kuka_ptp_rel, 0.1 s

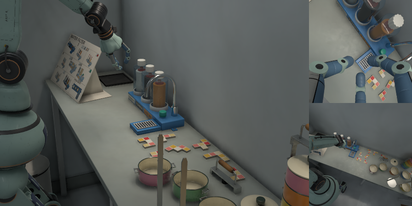R joints 12 -6 129 35 32 24, 414 -16 287, 43 20 -88, 44 -90 2, 29, tips 0 -22 146, 20 11 146, -19 11 147. Torso joints 287. Base. Camera -85 -1531 777, 37 85 -39, 92 -39 1

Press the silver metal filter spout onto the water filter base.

PTP_REL {A1 0.09, A2 -0.31, A3 0.38, A4 0.73, A5 0.23, A6 -1.33}
GRIP(29.0)
